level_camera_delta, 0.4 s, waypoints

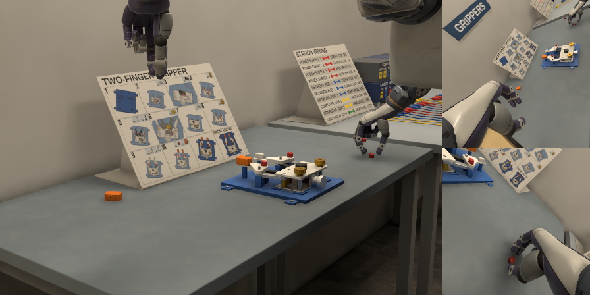R 423 408 1614, 0 100 0, -92 0 40, 25, tips 15 27 124, 24 67 125, 6 67 126, -10 40 66, -21 39 60. L -107 103 983, 0 100 0, 19 0 -98, 29, tips 15 -25 124, 24 -69 125, 7 -69 125, -10 -41 66, -21 -39 59. Base. Camera 1233, 0 24 97, 100 2 0

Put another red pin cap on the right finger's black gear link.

R500510500500500500501t500500500i500500500m500500500r500500500l500500500 L500500500500500500500t500500500i500500500m500500500r500500500l500500500 B500500500
